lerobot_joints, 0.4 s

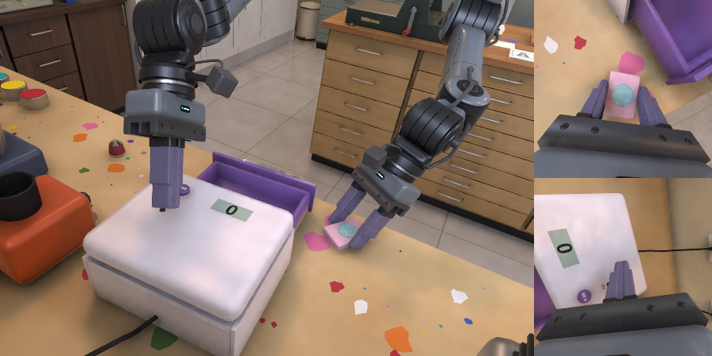R joints 37 -16 4 48 -6 -53 93, 718 -20 152, 50 34 -80, 85 -1 53, 0. L joints -3 -9 11 85 -26 -56 158, 491 158 18, 43 -30 -85, -56 -83 0, 50. Torso joints 611. Camera 966 250 454, -71 -38 -60, -52 85 7
{"right_j1.pos": 37.1, "right_j2.pos": -16.1, "right_j3.pos": 3.7, "right_j4.pos": 48.4, "right_j5.pos": -5.6, "right_j6.pos": -53.4, "right_j7.pos": 92.9, "right_grip.pos": 0, "left_j1.pos": -2.7, "left_j2.pos": -8.9, "left_j3.pos": 10.6, "left_j4.pos": 85.1, "left_j5.pos": -26.1, "left_j6.pos": -55.7, "left_j7.pos": 157.9, "left_grip.pos": 53, "t1.pos": 610.7}

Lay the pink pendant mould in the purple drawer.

{"right_j1.pos": 37.2, "right_j2.pos": -16.0, "right_j3.pos": 3.7, "right_j4.pos": 48.3, "right_j5.pos": -5.6, "right_j6.pos": -53.4, "right_j7.pos": 92.9, "right_grip.pos": 0, "left_j1.pos": -2.7, "left_j2.pos": -9.7, "left_j3.pos": 10.3, "left_j4.pos": 87.1, "left_j5.pos": -26.1, "left_j6.pos": -57.6, "left_j7.pos": 158.3, "left_grip.pos": 32, "t1.pos": 610.7}
